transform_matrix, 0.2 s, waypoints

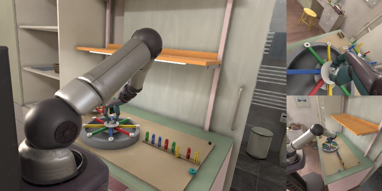R 552 221 87, -1 0 -100, -18 98 0, 18, tips 15 28 124, 24 61 126, 6 61 125, -10 43 56, -22 42 51. Base. Camera -179 -339 483, 86 45 -26, 48 -87 8
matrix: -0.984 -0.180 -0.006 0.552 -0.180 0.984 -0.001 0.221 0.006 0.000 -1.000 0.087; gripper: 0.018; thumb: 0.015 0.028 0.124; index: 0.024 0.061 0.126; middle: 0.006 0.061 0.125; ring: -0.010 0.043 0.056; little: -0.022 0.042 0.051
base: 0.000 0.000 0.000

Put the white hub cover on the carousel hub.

matrix: -0.984 -0.179 -0.004 0.552 -0.179 0.984 -0.001 0.220 0.004 0.000 -1.000 0.082; gripper: 0.003; thumb: 0.016 0.039 0.121; index: 0.022 0.053 0.124; middle: 0.006 0.057 0.124; ring: -0.011 0.042 0.056
